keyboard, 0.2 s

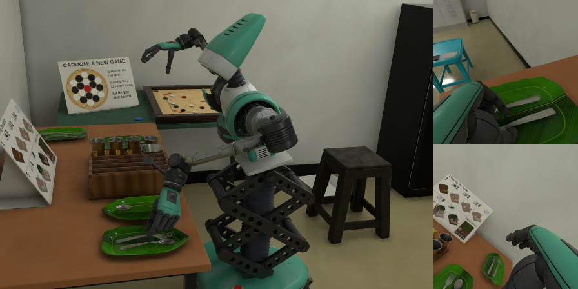R -243 461 2103, -43 88 -18, -81 -47 -34, 96, tips 15 -12 123, 21 106 124, 4 106 125, -13 107 122, -28 104 102. L -170 780 1279, -48 87 -12, -25 -1 97, 11, tips 15 -28 125, 15 -65 125, 7 -44 74, -10 -40 66, -21 -39 59. Base. Camera 816, 2 36 93, 100 -4 0

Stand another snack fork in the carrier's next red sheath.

L> d1 f2 w2
